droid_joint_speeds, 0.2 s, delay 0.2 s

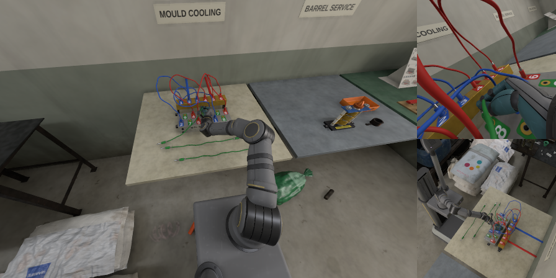R joints 23 69 47 85 13 -53 32, 722 82 101, 84 49 -21, 51 -86 1, 0, tips 15 40 103, 21 39 105, 5 46 106. Torso joints 560. Base. Head -9 52. Camera 11 146 676, 62 -9 -78, -15 -99 0

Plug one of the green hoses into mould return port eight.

[0.05, -0.11, 0.04, 0.01, -0.03, -0.04, 0.05, 1.00, 0.000, 0.000, 0.000, 0.000, 0.000, 0.000, 0.000, 0.000, 0.000, -0.001, 0.000, 0.000, 0.00, 0.00, 0.00]
